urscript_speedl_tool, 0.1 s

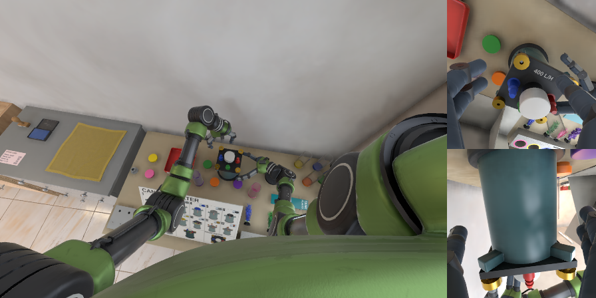R 85 893 361, -97 23 9, -9 0 -100, 126, tips 0 -75 146, 12 74 147, -12 74 147. L -12 767 425, 0 100 0, 98 0 20, 80, tips 0 49 146, 12 -48 147, -12 -48 147. Base. Head -14 63. Camera 984, 0 89 45, 100 0 0

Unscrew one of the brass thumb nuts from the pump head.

speedl(in_tool([0.003, 0.002, 0.120, 0.00, 0.00, 0.00]), a=5) # right
rq_move(0) # right
set_thumb([0.000, 0.000, 0.000]) # right
set_index([0.000, 0.000, 0.000]) # right
set_middle([0.000, 0.000, 0.000]) # right
speedl(in_tool([0.000, 0.000, 0.000, 0.00, 0.00, 0.00]), a=5) # left
rq_move(132) # left
set_thumb([0.000, -0.035, 0.000]) # left
set_index([0.000, 0.040, 0.000]) # left
set_middle([0.000, 0.040, 0.000]) # left
set_base([0.000, 0.000, 0.00])
set_head([0.00, 0.00])
